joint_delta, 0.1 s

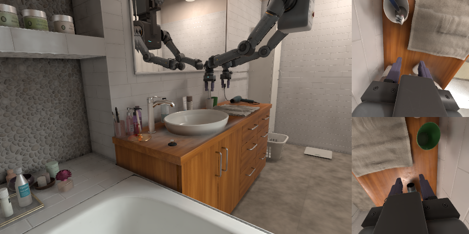R joints 35 3 -13 46 -42 -75 -40, 576 -167 372, 0 0 -100, 100 0 0, 46. L joints 32 0 -11 49 -31 -79 -50, 576 155 372, 0 0 -100, -100 1 0, 46. Torso joints 723. Base. Camera -260 1687 544, 60 -76 -23, -79 -61 -3

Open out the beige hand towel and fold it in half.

R498500503506496495503500 L498500503506497495502500 T494 B500500500
